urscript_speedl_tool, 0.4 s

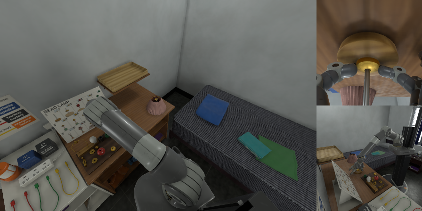R -307 852 615, 35 88 32, -67 0 74, 38, tips 0 -34 159, 30 103 172, 0 27 160, -30 103 172. Base. Camera 1649, 0 73 69, 100 0 0

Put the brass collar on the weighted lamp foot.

speedl(in_tool([0.000, 0.000, 0.001, 0.00, 0.00, 0.00]), a=5)
rq_move(188)
set_thumb([0.000, -0.015, 0.004])
set_index([0.000, 0.000, 0.000])
set_middle([0.000, 0.018, 0.004])
set_ring([0.000, 0.000, 0.000])
set_base([0.000, 0.000, 0.000])
